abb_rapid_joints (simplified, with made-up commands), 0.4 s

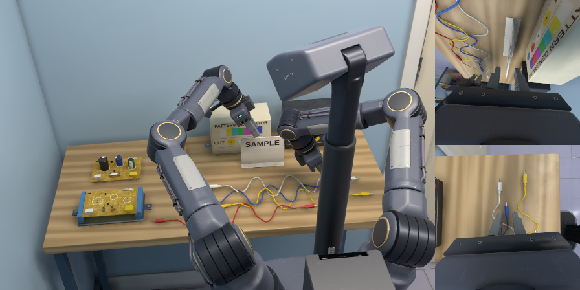R joints 6 63 44 88 -80 96 -30, 503 -136 67, 3 -51 -86, -100 -8 1, 22. L joints 15 69 61 50 -47 79 -63, 641 61 145, -1 -49 -87, 100 1 -2, 30. Torso joints 539. Base. Camera -735 232 1165, 79 -3 -61, -7 -100 -4
T_ROB_R: MoveAbsJ [5.9,63.3,44.4,88.0,-79.6,95.8,-29.6], v10, fine, tool0;
T_ROB_R: g_MoveTo 21.8;
T_ROB_L: MoveAbsJ [15.1,69.1,61.4,50.4,-46.9,79.2,-62.6], v10, fine, tool0;
T_ROB_L: g_MoveTo 30.2;
Set_torso [539.3];
Set_base [0.0,0.0,0.0];

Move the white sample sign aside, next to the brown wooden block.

T_ROB_R: MoveAbsJ [4.8,64.7,43.2,87.6,-81.2,95.0,-29.7], v30, fine, tool0;
T_ROB_L: MoveAbsJ [14.7,70.0,61.1,49.2,-47.3,79.6,-65.5], v30, fine, tool0;
Set_base [-0.1,0.0,0.0];
